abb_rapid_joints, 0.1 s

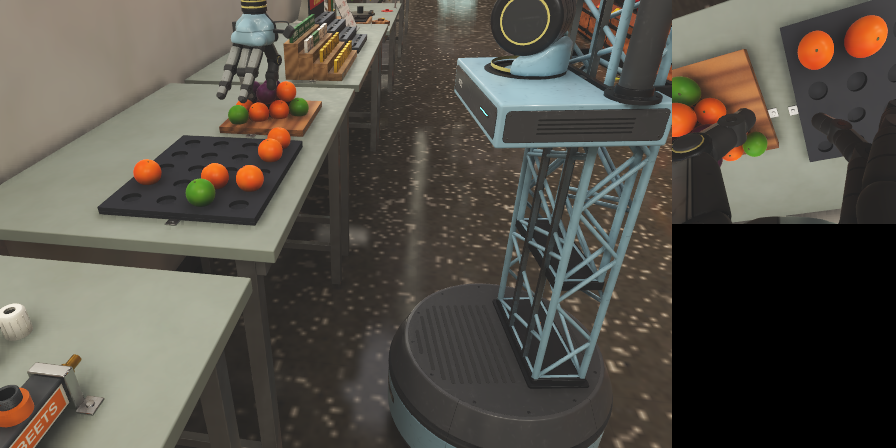R joints 33 31 15 110 -12 41 -73, 641 -217 970, 0 0 -100, 45 89 0, 67, tips 0 -46 176, 30 119 162, 0 44 178, -30 121 161. Torso joints 519. Camera 448 1068 1318, 1 -86 -51, -100 0 -2
MoveAbsJ [32.7,30.9,15.4,109.6,-12.1,40.8,-73.3], vmax, fine, tool0;
g_MoveTo 67.4;
Set_thumb [0.0,-46.3,175.8];
Set_index [30.3,118.9,162.1];
Set_middle [0.0,44.4,178.2];
Set_ring [-30.3,120.6,160.6];
Set_torso [519.2];

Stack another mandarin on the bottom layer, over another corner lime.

MoveAbsJ [25.5,30.9,13.9,110.3,-11.3,39.8,-62.5], vmax, fine, tool0;
g_MoveTo 68.1;
Set_thumb [0.0,-47.2,175.8];
Set_index [30.3,123.9,158.1];
Set_middle [0.0,44.7,178.3];
Set_ring [-30.3,126.3,156.1];
